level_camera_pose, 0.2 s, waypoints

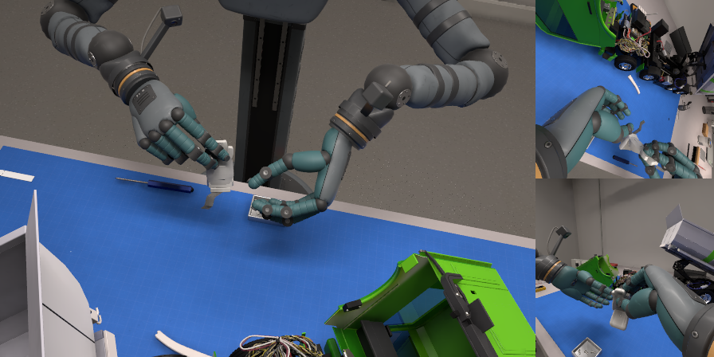R -20 588 541, 75 57 -34, 4 -54 -84, 0, tips 18 39 123, 24 54 127, 6 52 124, -10 43 56, -22 41 51. L 43 610 497, -95 29 -9, -25 -61 75, 14, tips 15 -32 124, 21 -61 125, 3 -62 125, -13 -62 122, -28 -64 109. Camera 747, 7 76 65, 100 -9 0
R495647385575557466504446416000t500500500i500500500m500500500r500500500l500500500 L511652374405529491475439575014t500500500i500500500m500500500r500500500l500500500

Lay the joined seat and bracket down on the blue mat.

Rt507545469i492472485m499478485 Li501499501
